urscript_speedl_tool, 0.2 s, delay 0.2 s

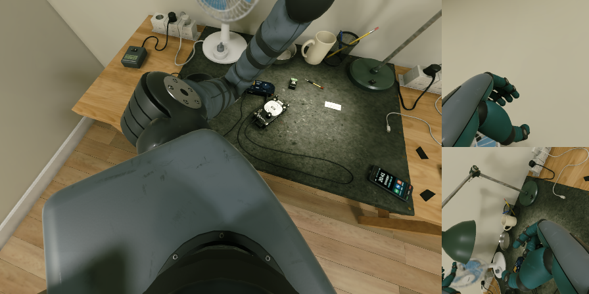R 403 126 105, -61 4 79, 67 55 49, 28, tips 15 17 124, 16 76 125, 6 44 75, -10 40 67, -21 39 60. L 185 66 469, 49 25 84, 39 79 -47, 50, tips 15 -15 124, 21 -79 126, 4 -80 125, -12 -80 122, -27 -83 109. Camera 484, 0 93 36, 100 0 0

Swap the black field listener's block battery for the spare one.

speedl(in_tool([-0.045, -0.003, 0.031, 0.44, 0.50, 1.06]), a=5) # right
rq_move(221) # right
set_thumb([0.000, -0.003, 0.000]) # right
set_index([-0.005, 0.001, 0.001]) # right
set_middle([0.000, 0.000, 0.000]) # right
set_ring([0.000, 0.000, 0.000]) # right
set_little([0.000, 0.000, 0.000]) # right
speedl(in_tool([0.003, 0.120, 0.105, -0.35, -0.43, 1.16]), a=5) # left
rq_move(144) # left
set_thumb([0.000, -0.012, 0.000]) # left
set_index([0.000, 0.008, 0.000]) # left
set_middle([0.000, 0.005, 0.000]) # left
set_ring([0.000, 0.000, 0.000]) # left
set_little([0.000, 0.000, 0.000]) # left
